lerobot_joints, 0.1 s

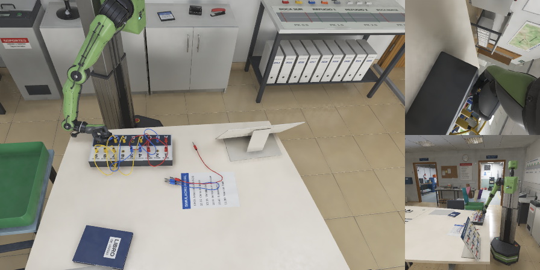R joints -35 29 28 82 -59, 80 -460 69, 83 -46 -30, 45 89 -11, 0, tips 11 41 103, 19 53 106, 7 45 62, -11 44 55. Torso joints 858. Base. Camera 719 -1298 1358, -9 63 -77, 97 25 8
{"j1.pos": -35.3, "j2.pos": 29.2, "j3.pos": 27.5, "j4.pos": 82.2, "j5.pos": -59.4, "grip.pos": 0, "thumb_x.pos": 11.1, "thumb_y.pos": 41.0, "thumb_z.pos": 103.5, "index_x.pos": 19.5, "index_y.pos": 52.7, "index_z.pos": 106.0, "middle_x.pos": 6.8, "middle_y.pos": 44.8, "middle_z.pos": 62.2, "ring_x.pos": -10.8, "ring_y.pos": 43.7, "ring_z.pos": 55.2, "t1.pos": 857.6, "forward.pos": 0.0, "left.pos": 0.0, "turn_left.pos": 0.0}

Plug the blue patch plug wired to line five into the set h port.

{"j1.pos": -34.6, "j2.pos": 28.9, "j3.pos": 26.0, "j4.pos": 82.5, "j5.pos": -59.1, "grip.pos": 0, "thumb_x.pos": 19.7, "thumb_y.pos": 56.7, "thumb_z.pos": 93.4, "index_x.pos": 22.3, "index_y.pos": 38.0, "index_z.pos": 96.0, "middle_x.pos": 6.7, "middle_y.pos": 44.8, "middle_z.pos": 62.1, "ring_x.pos": -10.7, "ring_y.pos": 43.8, "ring_z.pos": 55.1, "t1.pos": 857.3, "forward.pos": -0.2, "left.pos": 0.0, "turn_left.pos": 0.0}
